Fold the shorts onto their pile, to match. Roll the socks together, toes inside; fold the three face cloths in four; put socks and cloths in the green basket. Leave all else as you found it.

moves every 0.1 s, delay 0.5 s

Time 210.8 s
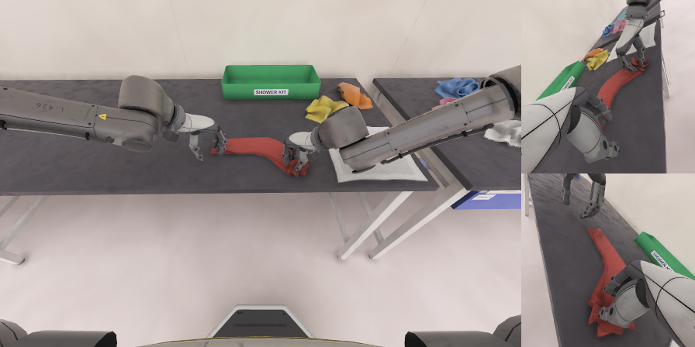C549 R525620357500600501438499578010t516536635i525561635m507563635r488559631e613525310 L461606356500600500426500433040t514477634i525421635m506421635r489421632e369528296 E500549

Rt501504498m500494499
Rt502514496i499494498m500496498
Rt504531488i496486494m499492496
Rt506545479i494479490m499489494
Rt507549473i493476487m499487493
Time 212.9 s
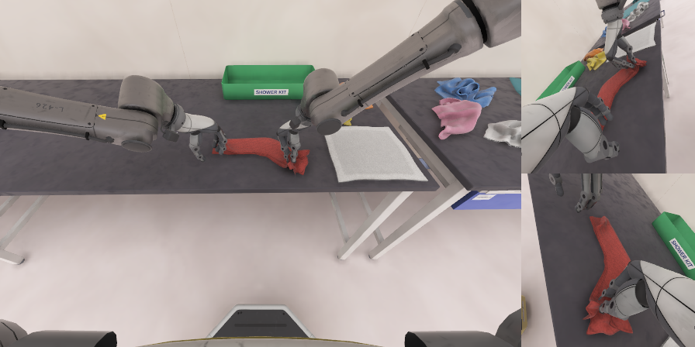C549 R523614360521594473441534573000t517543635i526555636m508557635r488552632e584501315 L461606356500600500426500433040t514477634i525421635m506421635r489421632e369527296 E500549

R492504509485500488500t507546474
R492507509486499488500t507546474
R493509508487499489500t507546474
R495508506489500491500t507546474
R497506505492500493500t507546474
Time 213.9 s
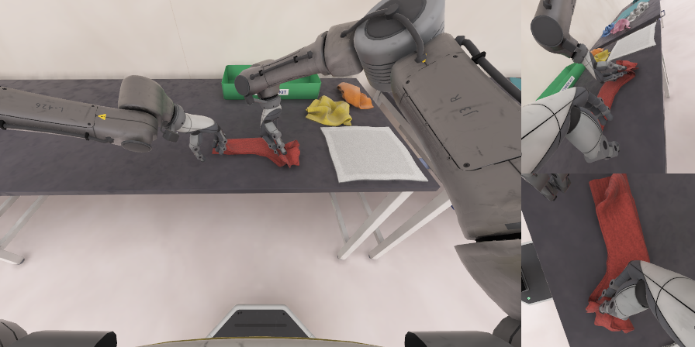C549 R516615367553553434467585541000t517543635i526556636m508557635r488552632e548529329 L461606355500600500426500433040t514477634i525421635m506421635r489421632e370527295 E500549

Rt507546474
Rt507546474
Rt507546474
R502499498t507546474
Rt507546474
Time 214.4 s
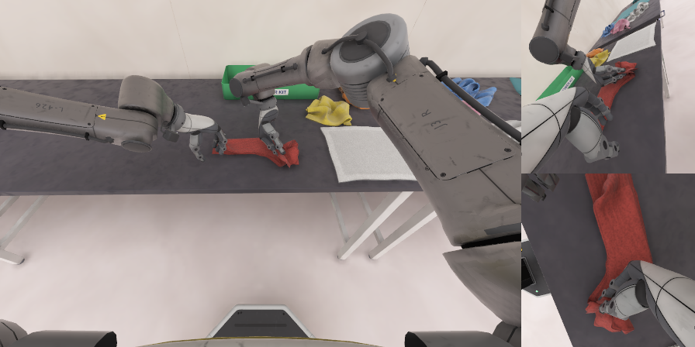C549 R515616368555546431471589536000t517543635i526556636m508557635r488552632e543535330 L461606355500600500426500433040t514477634i525421635m506421635r489421632e369527295 E500549

Rt507546474
Rt507546474
Rt507546474
Rt507546474
R501499499501499501500t504534483i495483492m498494496r500506501
R501498499t499505496i499505499m499510500r500519502
R501497499502499501500t497481499i500522500m499521500r500525501
R501497499502500501500t496475499i498527500r500525500
R501497498t496474500i498523498m499521500r500513498
R500499499501500501500t498489500i498509499m499519501r500507498
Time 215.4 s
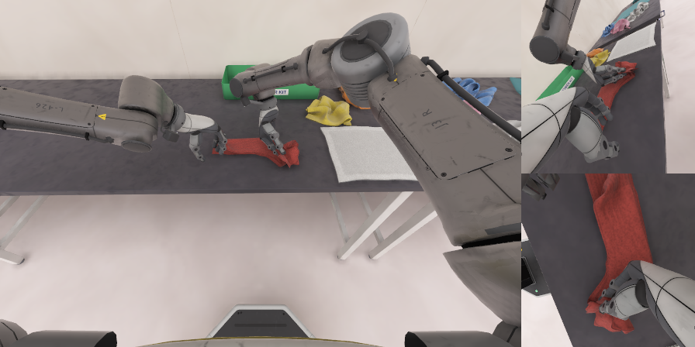C549 R515616368556547431471588536000t517543635i526556636m508557635r488552632e543534330 L461606355500600500426500433040t514477634i525421635m506421635r489421632e369527295 E500549

R498499502502500503500t500498500i499501500m500518501r501505499
R497497504503500504500m500517501r501504499e499497499
R497496504504500504500m500516501
R496496505505500504500m500514501r500501500
R495495505505500504500m501511502r500499501
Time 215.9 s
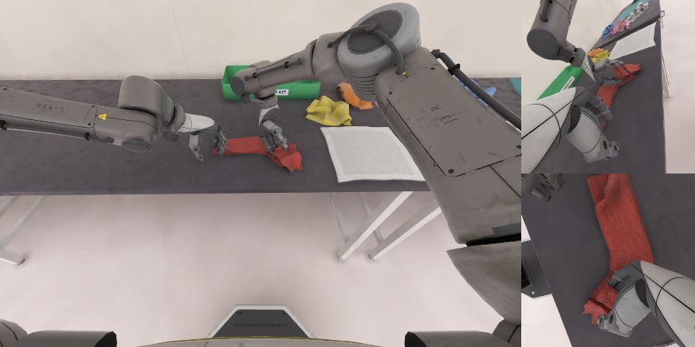C549 R515614369555550433469587539041t514520634i525581635m506573634r488579632e545532330 L461606356500600501426500433040t514477634i525421635m506421635r489421632e369528296 E500549

R496494504505500504500m501507502r500498501
R499491501507500506500m501503502
R502488498510500509500m500499501
R504485495512500511500m500492500
R505484495513500511500m500490499
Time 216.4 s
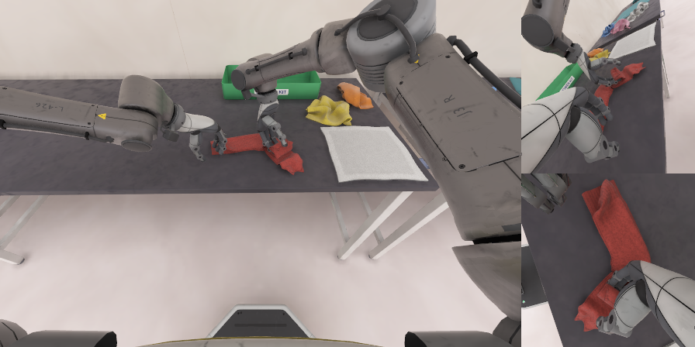C549 R513612371552557437464582544047t514520634i525581636m506586634r489583630e547527329 L461606356500600500426500433040t514477634i525421635m506421635r489421632e370527295 E500549

R505485495513501510500e527472488
R504486495512501510500m500496499e525474487
R505490494512500510500m500498500e525478487
R507494493512500510500e525481486
R508497491512500510500e522483486
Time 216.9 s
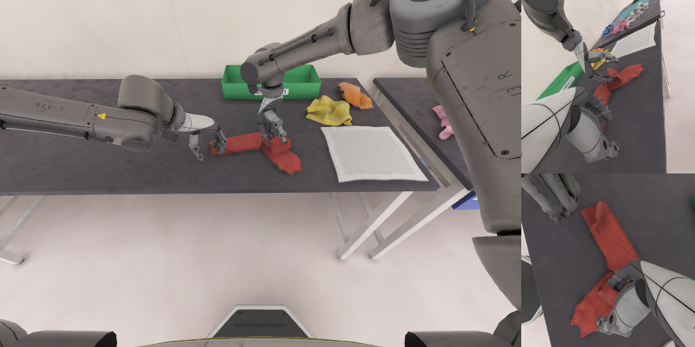C549 R512608372543574448453567557047t514520634i525581636m507587636r489581631e557517326 L461606355500600500426500433040t514477634i525421635m506421635r489421632e369527295 E500549

R507497491512500510500
R507497492512500510500e522488487
R507497492512500510500e528495489
R508498491511500511500e537506492
R507499490511500511500e548520495
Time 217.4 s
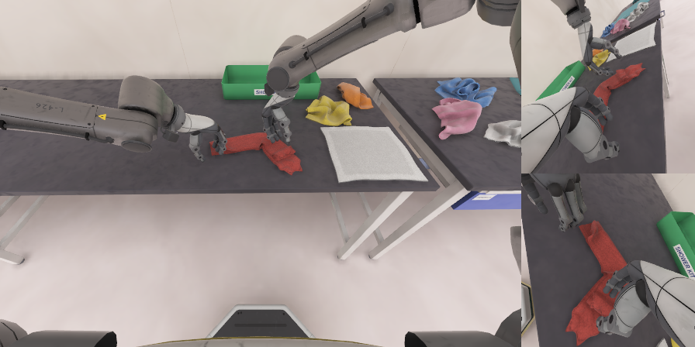C549 R514604370528590467443543570044t514520634i525581636m507581635r489581631e570502319 L461606355500600500426500433040t514477634i525421635m506421635r489421632e369527295 E500549

R507500490512500510500
R507499492512500510500
R505499495508500507500
R503499498
hold
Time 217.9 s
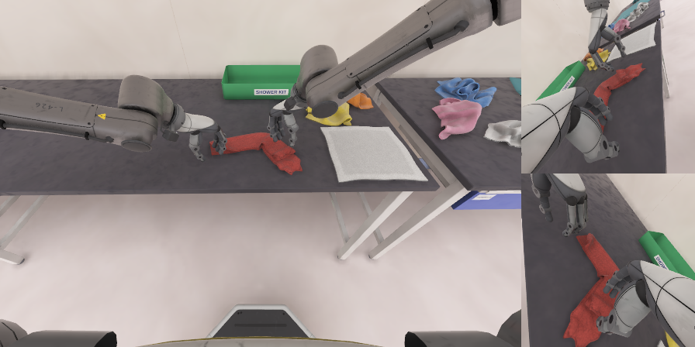C549 R516603367511599487437517576044t514520634i525581636m507581636r489581631e584497312 L461606356500600500426500433040t514477634i525421635m506421635r489421632e369527295 E500549

hold
hold
hold
hold
R500499500
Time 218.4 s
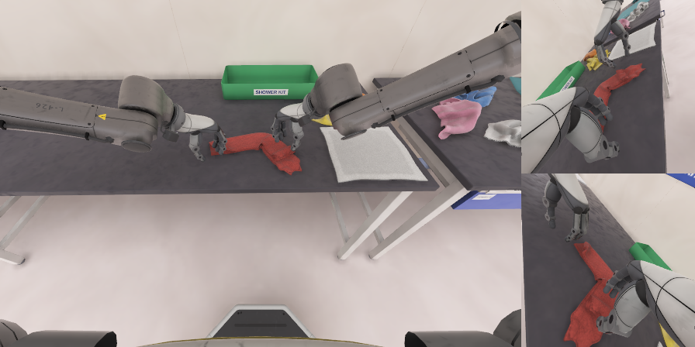C549 R518603365500600500436500577044t514520634i525581636m507581636r489581631e604509309 L461606356500600500426500433040t514477634i525421635m506421635r489421632e369528295 E500549

hold
hold
R501500499
hold
R502501497500501500500t500503500i500496500m500496500r500497500
R504503493500503500500t501504500i500494500m500495500r500495500
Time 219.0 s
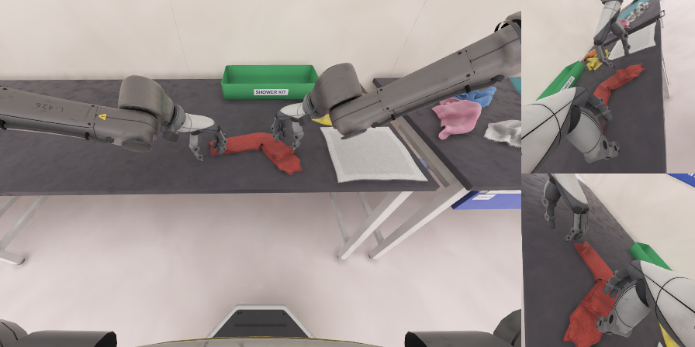C549 R518602365500600500436500577044t514520634i525581636m507581636r489581631e604509310 L461606356500600500426500433040t514477634i525421635m506421635r489421632e369528295 E500549

R507506489500505501500t501504500i500494500m500495500r500495500
R510509487500507501500t501504500i500494500m500495500r500495500
R510512487500508500500t501504500m500496500r500495500
R508514488500508500500
R505515491500507500500t501504500
R503516494500505500500t500504499i500496499m500498499
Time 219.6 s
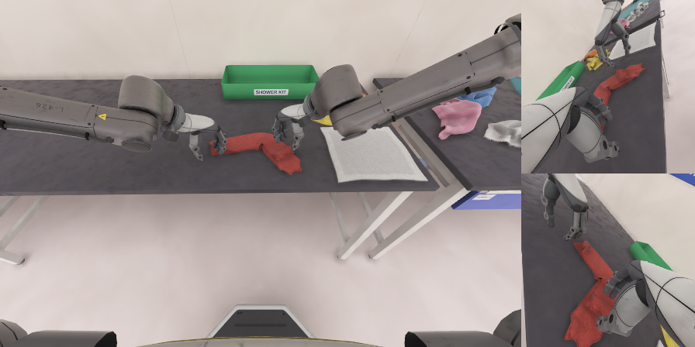C549 R519603364500600500438500578039t514522634i525578636m507578636r489579631e605510309 L461606356500600500426500433040t514477634i525421635m506421635r489421632e369527295 E500549

R502516496500503500500t500499500i500499500m500499500
R501516497t500499500
R500514498t500500501i500502500m500501500e497510506
R500511499500500500500
R500507499
